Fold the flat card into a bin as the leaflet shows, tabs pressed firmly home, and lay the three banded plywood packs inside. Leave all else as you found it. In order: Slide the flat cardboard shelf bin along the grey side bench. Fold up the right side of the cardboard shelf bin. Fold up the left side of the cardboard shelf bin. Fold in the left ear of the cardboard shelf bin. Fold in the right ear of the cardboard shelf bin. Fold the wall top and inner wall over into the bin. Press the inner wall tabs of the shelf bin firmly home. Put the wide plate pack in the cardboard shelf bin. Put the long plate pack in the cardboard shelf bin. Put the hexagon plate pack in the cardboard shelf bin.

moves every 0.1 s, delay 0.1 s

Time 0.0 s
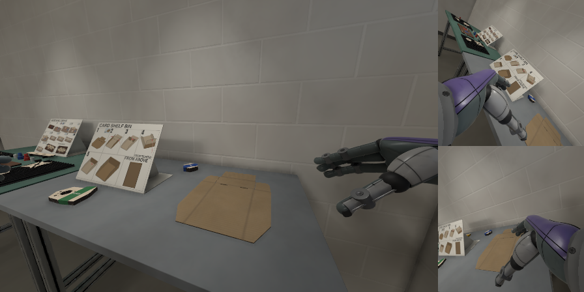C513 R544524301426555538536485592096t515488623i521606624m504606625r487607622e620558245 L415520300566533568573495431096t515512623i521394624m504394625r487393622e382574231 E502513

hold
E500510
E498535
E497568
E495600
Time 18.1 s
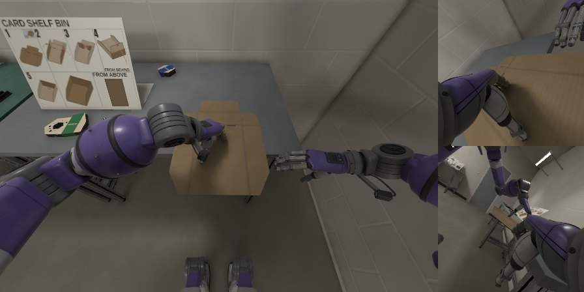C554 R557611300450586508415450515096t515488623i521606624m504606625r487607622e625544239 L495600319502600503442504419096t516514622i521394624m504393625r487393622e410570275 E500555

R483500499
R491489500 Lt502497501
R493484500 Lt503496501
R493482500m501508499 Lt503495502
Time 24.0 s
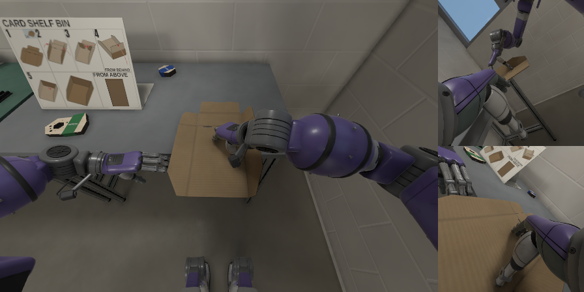C554 R506600317498600504442496581096t514487623i521606624m504606625r488607622e594563280 L449608299549587508415550485096t516512623i521395624m504402627r487393622e378546235 E500555

L510481500499501502500m501486497
Rm501503501 L513480501499501504500i500497499m501485497
Rt503504502 L517480501499501505500m501484497
Rt504505502 L519482500499500505500m500484496
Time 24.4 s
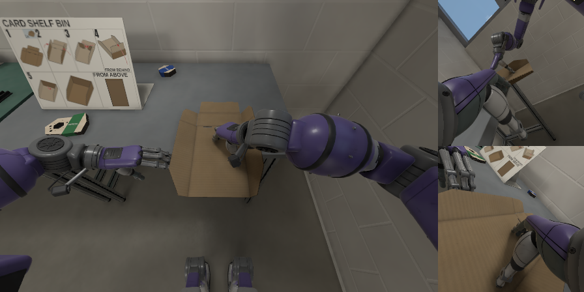C554 R506600317498600504442496581096t513487622i521606624m504606625r488607622e594563280 L452600299545589508412546485096t515512623i521394624m505399626r488393622e377542235 E500555

L521485500499500506500m499486496
R500510499497500499500t505505502 L522487500499500507500m499490497
Rm501503500 L523490500499501507500i500501500
Rt505504502 L524493501499500506500m499494499
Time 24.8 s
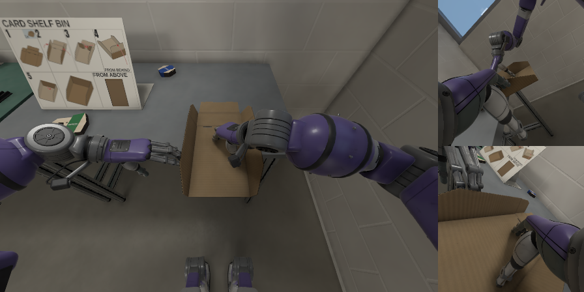C554 R506600317498600504442496581096t513488623i521606624m504606625r488607622e594563280 L460595299537592507409538485096t515512623i521394624m504390624r488393622e377543238 E500555

Rt506504502 L524499501499500503500m499495499
L522503500i500499500m499495499
L513504500i500499500m499495499
Rt507505502 L501502501m500495499
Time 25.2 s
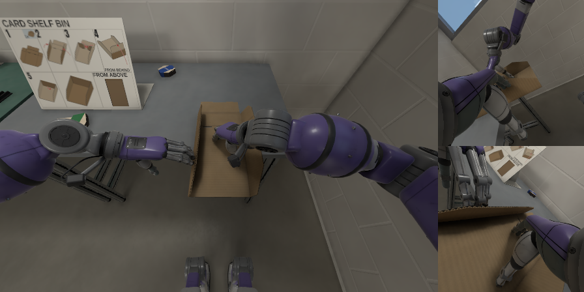C554 R506600317499600503442496581096t514487623i521606624m504606625r488607622e594563280 L468595299534594506407534484096t515512623i521395624m504391625r488393622e380549242 E500555

Rm501503501 L477500501500500497500m500496499
L459498503501499494500
R500510499 L460497514501495494500m500499500
Rt507505502 L475495527500489496500m500500501
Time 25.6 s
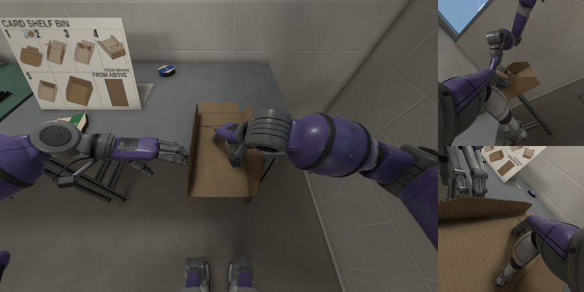C554 R506600317499600503442496581096t514488623i521606624m504606625r488607622e594563280 L458594299539592507410540484096t515512623i521394624m504389624r488393622e377542236 E500555

L489494537500484498500m500502501e501500506
L499493542500482500500m500504501
Rm500503501 L503492544499481501500m500505501
Rt507504501 L504492545499480501500
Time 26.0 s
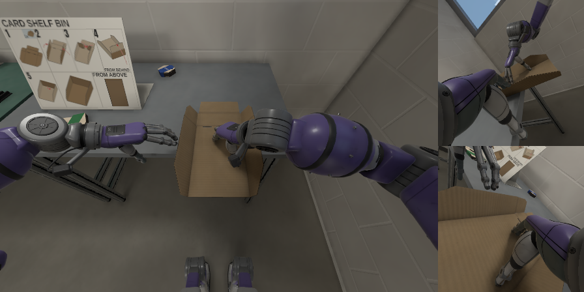C554 R506600317499600504442496581096t515488623i521606624m505607625r488607622e594563280 L454591315538591516417542464096t515512623i521394624m504391625r488393622e378544241 E500555

L504492545500480501500
Rm499503500 L505493545500481501500
L508495545500480501500
L512497545500480501500
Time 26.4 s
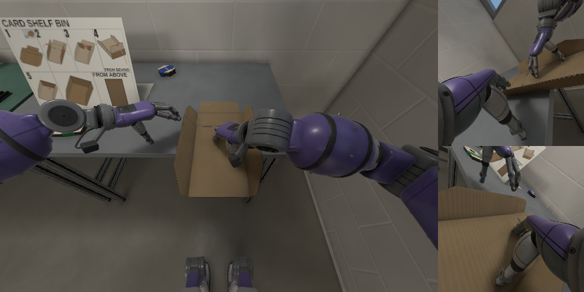C554 R506600317498600504442496581096t515488623i521606624m504607626r488607622e594563280 L456588334531592524430540441096t515512623i521394624m504394626r488393622e382549251 E500555

Rt507505502 L514498545500480501500
L515499546500480501500
L515499546500480501500
L516500545500480501500
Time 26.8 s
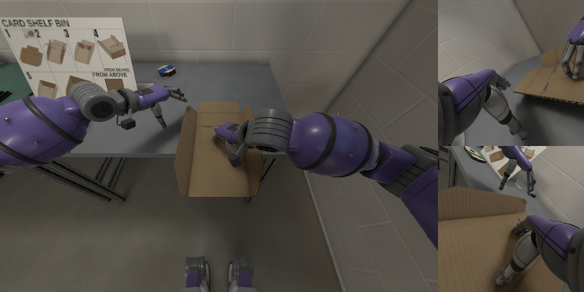C554 R506600317499600503442496581096t515488623i521606624m504607625r488607622e594563280 L462587353522592531449538423096t515512623i521394624m504394626r488393622e392558264 E500555

L516500546500480501500
L515500543500481501500
L509500526500488501500
L503501510
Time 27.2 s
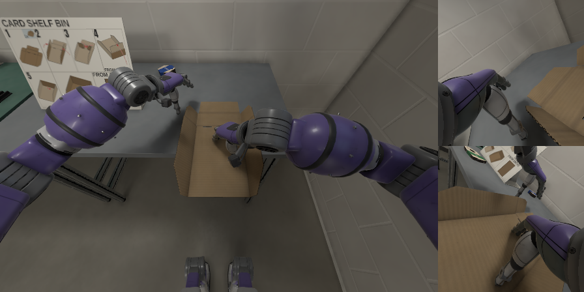C554 R506600317499600503442496581096t515488623i521606624m504607625r488607622e594563280 L468586371513593535470537412096t515512623i521394624m504394626r488393622e407565277 E500555

L499501502
hold
hold
hold
L499502501
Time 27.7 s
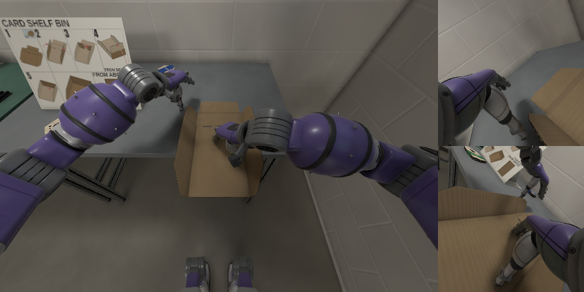C554 R506600317499600503442496581096t515488623i521606624m504607625r488607622e594563280 L468586372512593536472537412096t515512623i521394624m504394626r488393622e407565277 E500555

L498502502
Rt506505501m499502500
hold
L500501501
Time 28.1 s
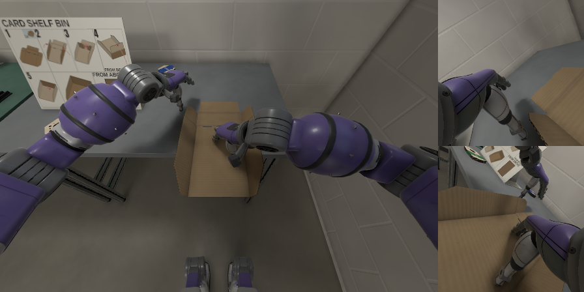C554 R506600317499600503442497581096t515487623i521606624m504607625r488607622e594563280 L467587372512593535472537412096t515512623i521394624m504394626r488393622e407565277 E500555

hold
Rt506506502
Rt506507502
Rm500502501
Rt506508502
hold
Rt506509502
Rt506509503
Rt506508502m500501501
Rt506506502
Rt506505501 L503502501500499500500
R500511500t506504501 L515504500
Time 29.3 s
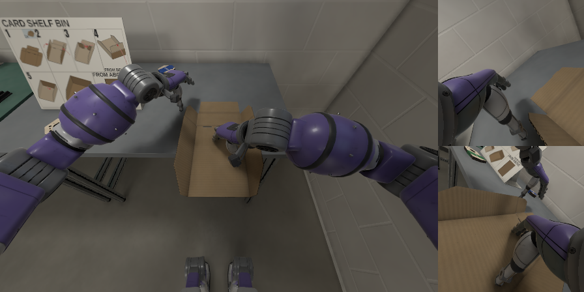C554 R506600317499600503442497581096t515488623i521606624m504607625r488607622e594563280 L467587372512593536472537412096t515512623i521394624m504394626r488393622e408566277 E500555

R500512500 L525505499500498500500e515506508
Re499501500 L527499500
Rt505504501 L524493499
L521489496
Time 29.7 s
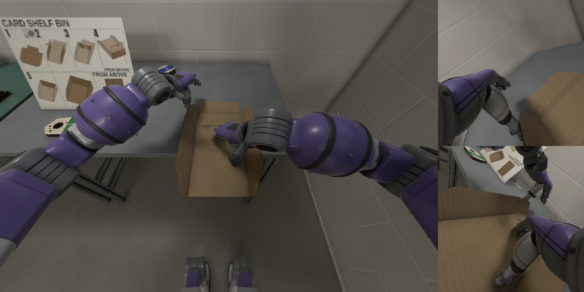C554 R506600317498600503442496581096t516487622i521606624m504606625r488607622e594562280 L477587372511593536474537411096t514512623i521394624m504394626r488393622e414567281 E500555

Rm499502501 L520489492
L517490488
L515492483
L511495480t502501500
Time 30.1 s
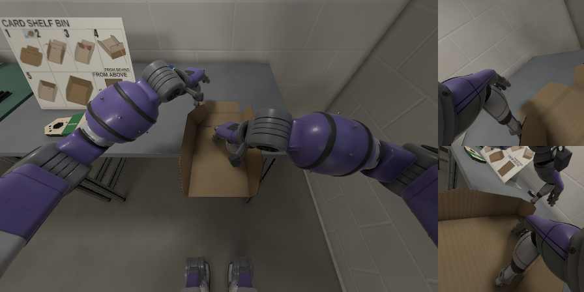C554 R506600317498600503442496581096t516487622i521606624m504606625r488607622e594562280 L485582367511593536474538411096t514512623i521394624m504394626r488393622e417568282 E500555

R500512499 L507497478
Rt504505501 L501500478
L497502478
L493505478
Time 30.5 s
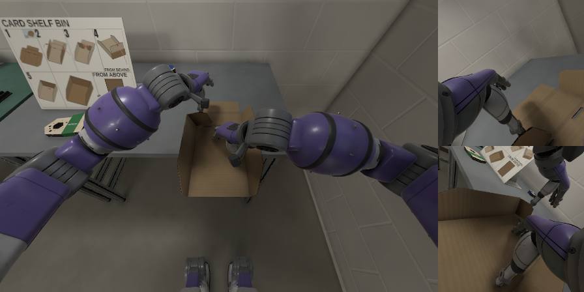C554 R506600317498600503441496581096t515487622i521606624m504606625r488607622e594562280 L487581357511593536474538411096t515511623i521394624m504394626r488393622e415570279 E500555

L493505487
L500501511t501502499
L505499532e513491516
Rt505504500 L500502541
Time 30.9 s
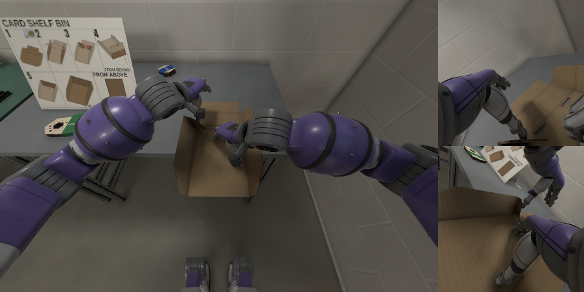C554 R506600317499600503442497581096t515488622i521606624m503607625r488607622e594562280 L487581356511593536474538411096t516513623i521394624m504394626r488393622e415570280 E500555

R500505500 L493499537t499500500
R500483500m500501501 L492479521500501500500
R501461503499501500500m500500501 L496464500499502501500t499499501
R506451509501502501500t497498501m500499500 L504476474495505503500
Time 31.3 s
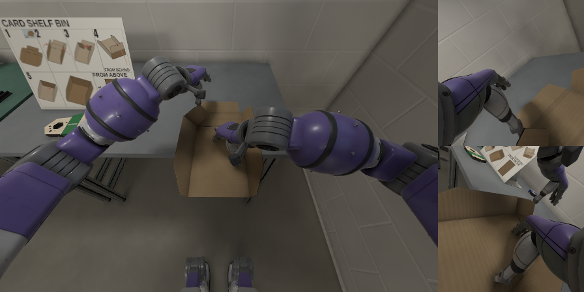C555 R506595317499600502442498581096t519491622i521606624m504608626r488607622e594559282 L485576367511593535473537411096t516513623i521394624m504394626r488393622e417564284 E500555

R512458517503503501500t496497501 L509495457492507504500
R520475532505505502500t496497500m500499499e513483498 L510505451491508505500e490496496
R526490543507507504500 L510508451490509505500
R529496546508508504500 L510509451490509505500
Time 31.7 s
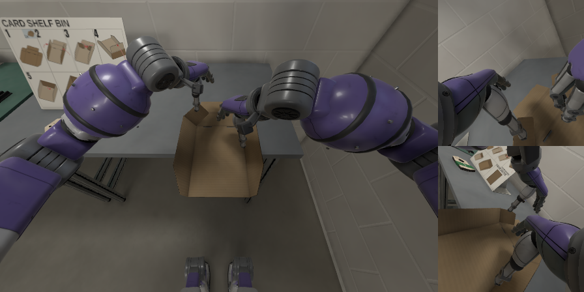C555 R512580327496600508447492584096t516489623i521606624m504607626r488607622e599552282 L488573349508597524462525411096t515512623i521394624m504394626r488393622e413562283 E500555

R529497546508508504500 L511508450490509504500
R529497546509508504500 L511508449490509504500
R528499547509508504500 L511512451490509505500
R525507547509508504500e501504497 L510521458491507504500
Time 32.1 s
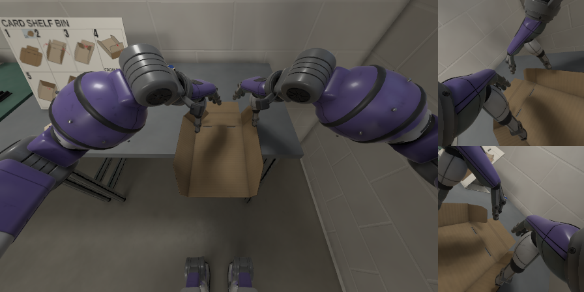C555 R525578350492597522459477588096t515488623i521606624m504607625r488607622e602553278 L493577325504600508448509415096t515512623i521394624m504394626r488393622e413564282 E500555

R521515547509508504500 L507530468493505503500
R517523545509508504500 L504537483496503502500
R512524539508507503500 L501540494e494514485
R506516522505504502500 L500536499
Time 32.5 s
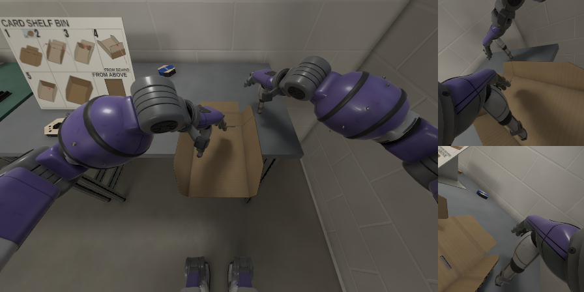C555 R533585368489594533470466589096t515488623i521606624m504607625r488607622e599557279 L495590316501600502443502418096t515512623i521394624m504394626r488393622e412570277 E500555

R501505507 L499529500
L500522499
L500516500
L500512500
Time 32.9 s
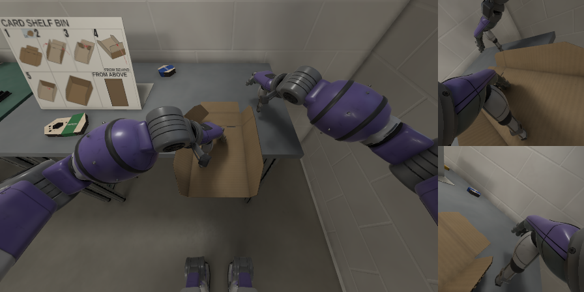C554 R534587372489593536472462588096t515488623i521606624m504607625r488607622e598558279 L495600316501600503443503418096t515513623i521394624m503394625r488393622e411573273 E500555

Lm501499500
hold
hold
L499511499t500497501m501498501
hold
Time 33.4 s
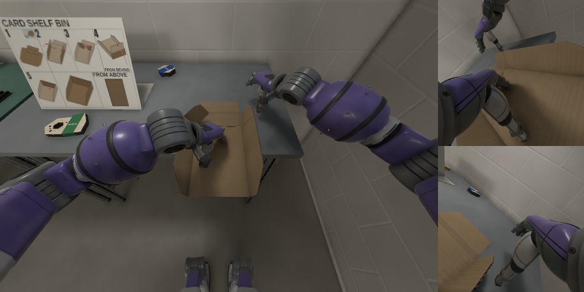C554 R533587372489593536472462588096t515488623i521606624m504607625r488607622e598559279 L495600317501600503444504418096t515514622i521394624m504395624r488393622e411573274 E500555

R500501502 Lt500496501m501497501
R500501503
Lm501497501
Lt500496502m501497502
Lt500495502
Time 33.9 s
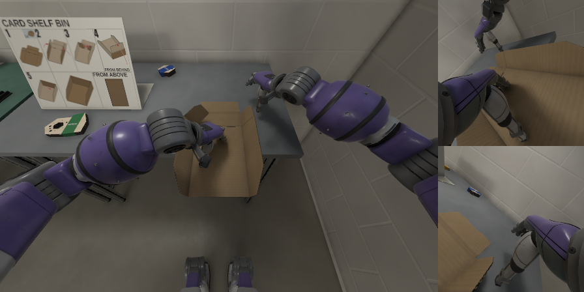C554 R533587372489593536472462588096t515488623i521606624m504607625r488607622e598559280 L495600316501600504444504418096t515514622i521394624m504395625r488393622e411573273 E500555

hold
Lt500495501m501496501
hold
Lm502496500
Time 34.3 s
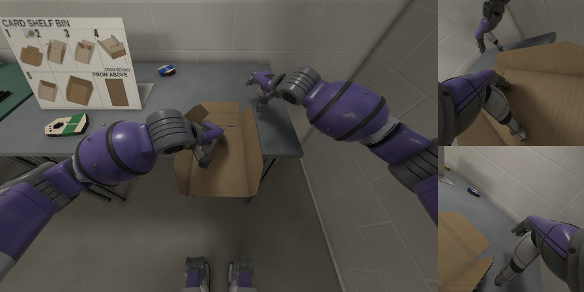C554 R533587372489593536472462588096t515488623i521606624m504607625r488607622e598559280 L495600316502600504444504418096t515513623i521394624m504394626r488393622e411573273 E500555

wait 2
Lt500494502
Lt500493502m501496500
hold
R499501501
R490501502 Lt500494501m501496500
R478502503 Lt500495501
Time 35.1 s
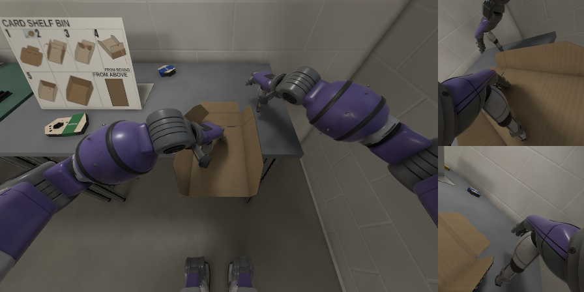C554 R533587372489593536472462588096t515488623i521606624m504607625r488607622e597559280 L495600316501600504444504417096t515513623i521394624m504394625r488393622e411573274 E500555

R473498502
R475493500
R478491497
R480491494e492498507
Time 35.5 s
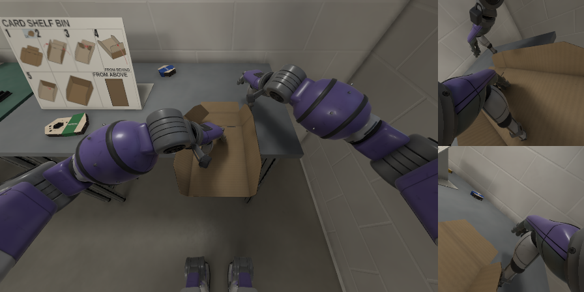C554 R522585372489593536472463588096t514488623i521606624m504607625r488607622e590561284 L495600316501600503444504417096t515513622i521394624m504394625r488393622e411573274 E500555

R482490489t502500500
R485492484t503499500
R488495480t503499500
R491496478
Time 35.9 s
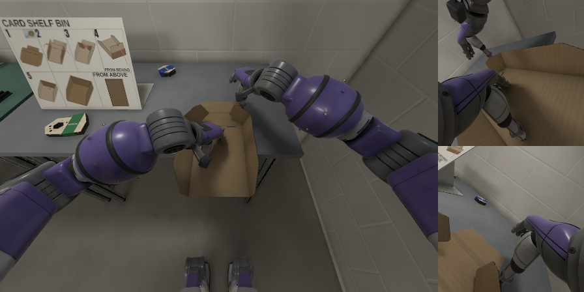C554 R515581366489593536472462588096t514489623i521606624m504607625r488607622e589561285 L495600316501600503444504417096t515513622i521394624m504394625r488393622e411573273 E500555

R497499478 Lt501495501
R502502478t502499499
R505504480
R507504485
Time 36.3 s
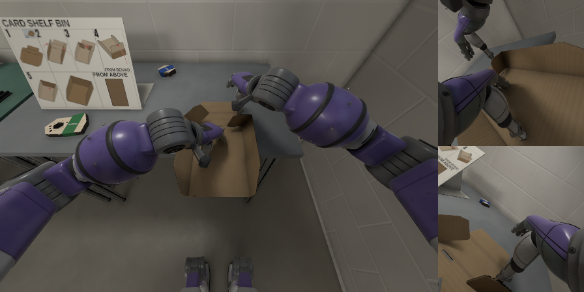C554 R514581356489593536472462588096t516489623i521606624m504607625r488607622e592563282 L495600316501600503444503418096t515512622i521394624m504393625r488393622e411573274 E500555

R503503505t501500500e502496501
R496499528t502501500
R498500539499499500500t500503501
R507504539498498500500t499502501
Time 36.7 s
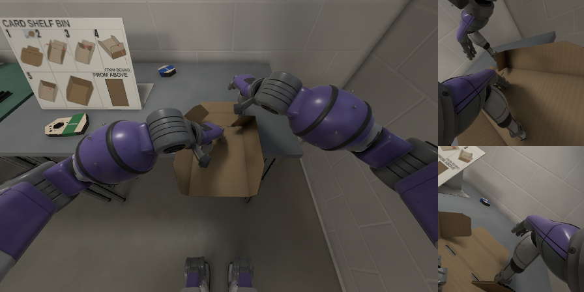C554 R514581360489593536472463588096t518490623i521606624m504607625r488607622e590561285 L495600316501600503443503418096t515512623i521394624m504393625r488393622e411573274 E500555

R512505531495495498500t498498500
R510503522491491497500t498497500
R508502516488489496500t498497500
R507504514487488496500
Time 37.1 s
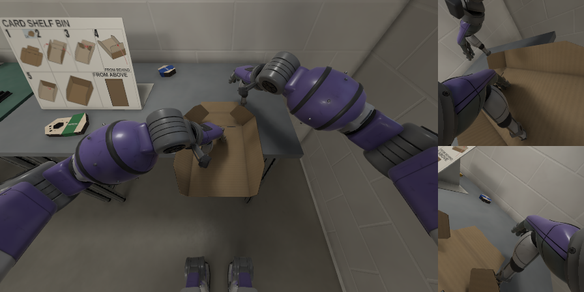C554 R518583371489596525462473589096t516488623i521606624m504607625r488607622e588554290 L495600316501600503443503418096t515512623i521394624m504393625r488393622e411573274 E500555

R507512514487488496500
R507523515487488496500
R508530516487488496500 Lm502498501
R507532516487488496500
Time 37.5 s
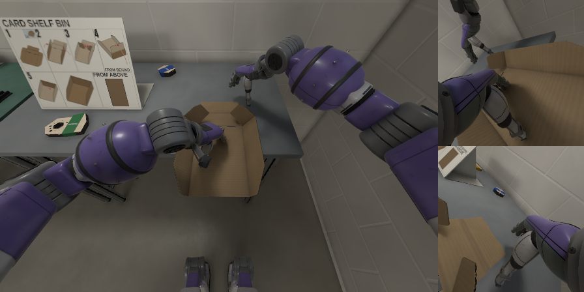C554 R521589376493600504446493584096t515488623i521606624m504607625r488607622e580550295 L495600316501600503443503418096t515512623i521394624m504393625r488393622e411573274 E500555

R505522510491492497500 Lt500496501
Lm501498501
R502502502
hold
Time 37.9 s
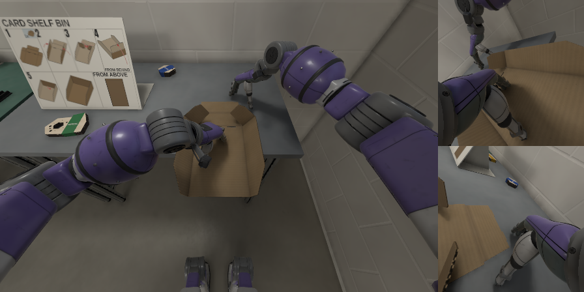C554 R523596379497600493438503578096t515488623i521606624m504607625r488607622e573549298 L495600316501600504444504418096t515513622i521394624m504394625r488393622e411573273 E500555

R500502502500500500500
R500502501
hold
Lm501497500
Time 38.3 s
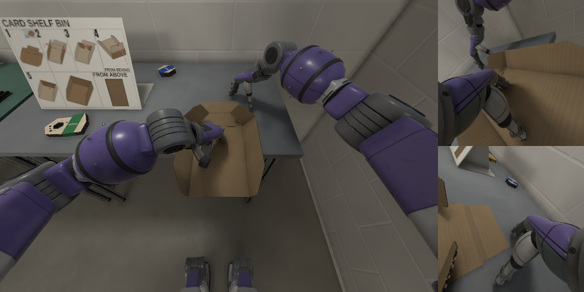C554 R523596379497600493438503578096t515488623i521606624m504607625r488607622e573549298 L495600316501600504444504417096t515513622i521394624m504394625r488393622e411573273 E500555

hold
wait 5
R501501503496498499500 L500512499503501500500
R501501503493497499500 L500512498507501500500
R500500503493497499500 L500512498509500500500t500495501
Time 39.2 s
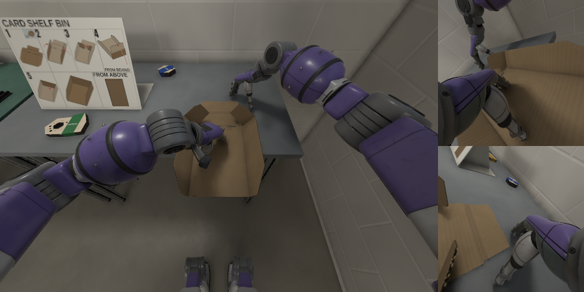C554 R523597379498599490437506577096t515488623i521606624m504607625r488607622e569548300 L495600316501600508443507418096t515513622i521394624m504394625r488393622e410574272 E500555

R501501500494498499500 L500512498508500501500
R500501493 L500512499504500501500
R500499487499499500500
R501489487498497500500 L500512502497501500500
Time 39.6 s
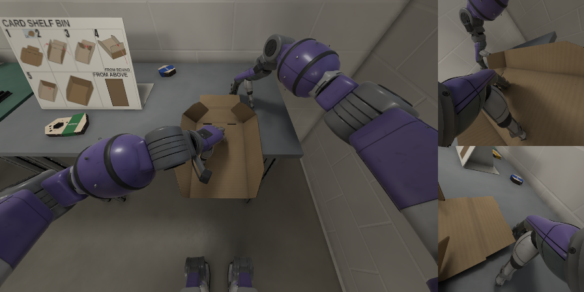C554 R523596376499599483435512575096t515488623i521606624m504607625r488607622e570548300 L495600316501598518444515419096t515512622i521394624m504393625r488393622e410575270 E500555

R501479491497494500500 L499512503493501500500
R500480491496491499500e502486503 L499512503491500500500m502499501
R500484489495488499500i502496502 L500512503490500500500t501496501
R500485487495486499500 L500512502491500501500
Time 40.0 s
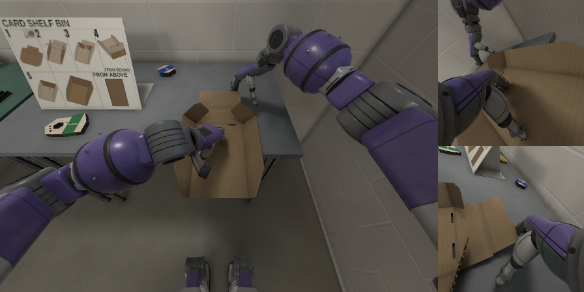C554 R524587371502598479427516567096t515488623i519609623m504607625r488607622e572543300 L495600316501600508443507418096t515512622i521394624m504393625r488393622e411574272 E500555

R499483485495485499500i503495502 L500512502493500501500
R500482483496484499500 L500511501496500500500m501500502
R500482481498484499500i503498501
R500485478499486499500i502500500
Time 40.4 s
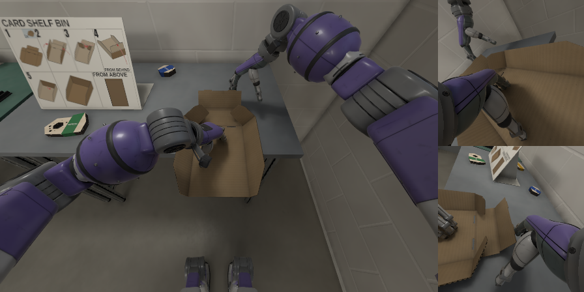C554 R524580365507597475416519551096t515488623i521603625m504607625r488607622e572539301 L495600316502600503444504417096t515512622i521394624m505393625r488393622e411573273 E500555

R500488478499489499500i502501500
R500494486i501502499
Lm500499500
Ri501501500
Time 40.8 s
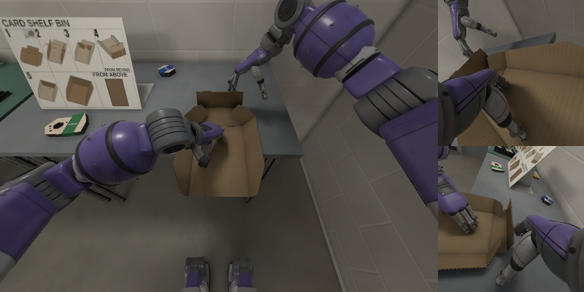C554 R524576357511596476411520540096t515488623i521605625m504607625r488607622e576539300 L495600316502600504444504418096t515513622i521394624m504393626r488393622e411573273 E500555

Ri502501500
hold
Lm500500501
hold
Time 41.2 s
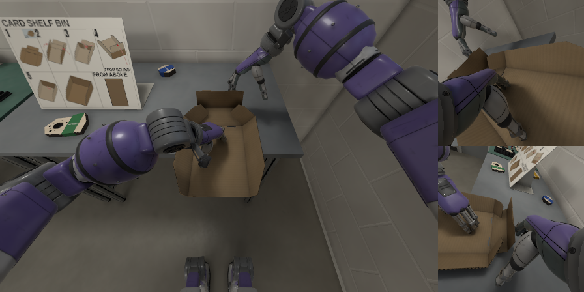C554 R524576357511596476411521540096t515488623i522607624m504607625r488607622e576539300 L495600316502600503443503418096t515513622i521394624m504393625r488393622e411573273 E500555

hold
Ri501499500
hold
hold
Ri501499501
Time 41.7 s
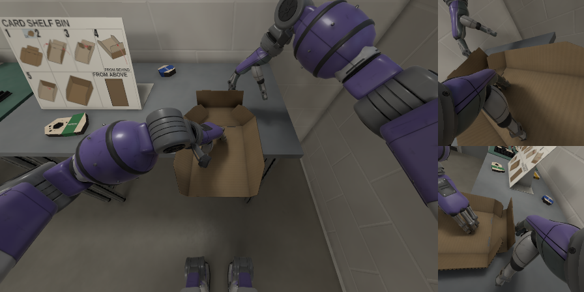C554 R524576357511596476411521540096t515488623i521606624m504607625r488607622e576539300 L495600316502600503443504418096t515513622i521394624m504393625r488393622e411573273 E500555

hold
hold
Ri501498501 Lt502495501
R500504506500501500500 L499512501m500501501
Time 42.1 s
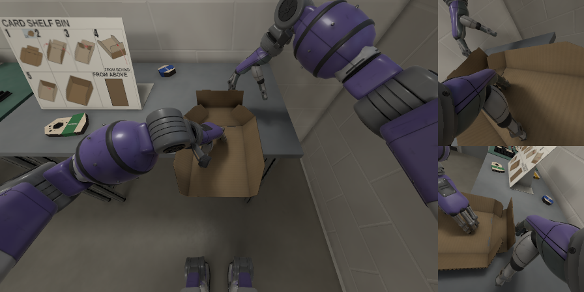C554 R524576357511596476411521540096t515488623i521607624m504607625r488607622e576539300 L495600316502600503443503418096t515513622i521394624m504393625r488393622e411573273 E500555

R499513521500507500500 L499512505
R498522533501513501500i500498500 L500512509
R498524535502516501500 L500512512
R498521529503517501500 L499512513t499495501m498497501
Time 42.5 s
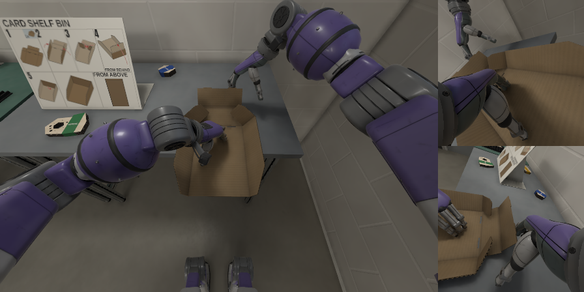C554 R523583368506597475418519554096t515488623i521604624m504607625r488607622e568540302 L496600319502600503443504418096t518513622i521394624m506398625r488393622e412573274 E500555

R498516522504516501500 L498512512m498495501
R499514517505516501500 L498506511t497495501
R499512515506516500500i500501500e510506496 L498488507m497495501e501489510
R500511513505515500500 L498467504t496497500
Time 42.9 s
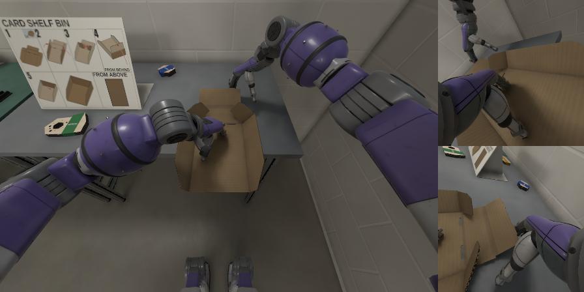C555 R522589375500598481433514573096t515488623i521605624m504607625r488607622e568543301 L495598322501600502443502418096t516509623i521394624m504393626r488393622e412571276 E500555

R500505507503508501500 L497452501t498501500m499500500
L494455499500502501500t500503500m501502499
R500500500501501500500 L490471498501509503500t501504500
R500501500 L486487498502515504500
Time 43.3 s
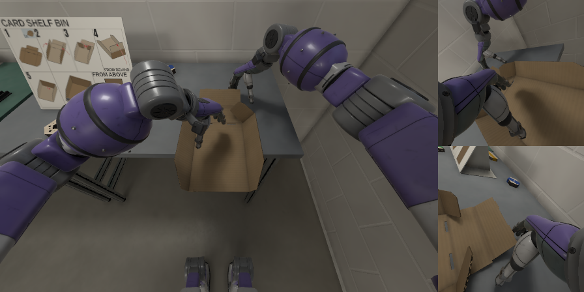C555 R521590377498599484438512578096t515488623i521605624m504607625r488607622e569543300 L493581322499600503439502421096t515511623i521394624m504393625r488393622e411562282 E500555

L483497498503517504500
L480500497504517504500
L480501497503517505500
L480501497503517505500
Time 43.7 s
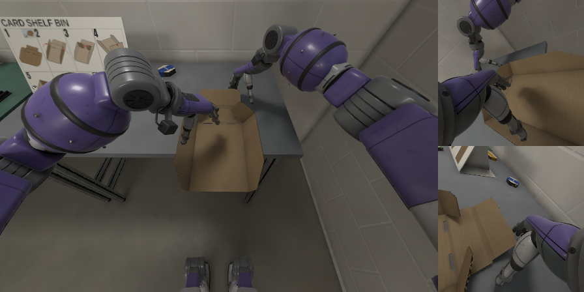C555 R522590377498599484439512578096t515488623i521605624m504607625r488607622e570544300 L485580321494599508421500439096t515512623i521394624m504394625r488393622e403559277 E500555

L480502498503517505500
L480504497503516504500
L482508497503515504500
L485516498502512504500
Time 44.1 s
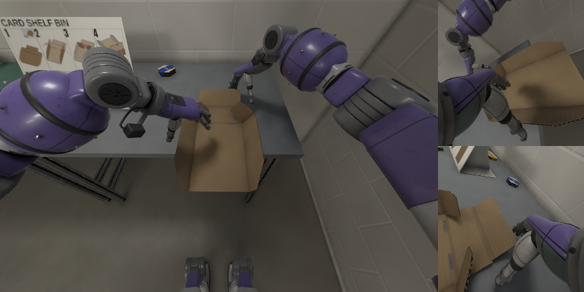C555 R522590377498599484439512578096t515488623i521605624m504607625r488607622e570544300 L476582320490598515409497459096t515512623i521394624m504394625r488393622e396555271 E500555

L491529499501507502500
L496537500
L499535500
L500526500
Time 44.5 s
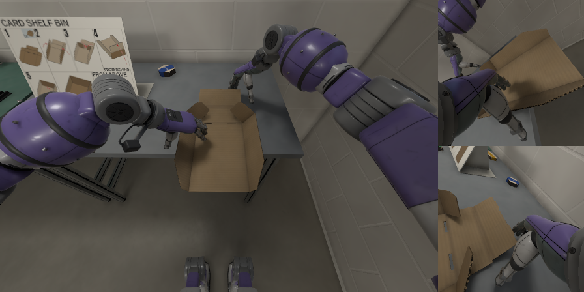C555 R522590377498599484439512578096t515488623i521605624m504607625r488607622e570544300 L474595320490598517406496465096t515512623i521394624m504394625r488393622e394559266 E500555

L501520499
L500515499
L499511499
hold
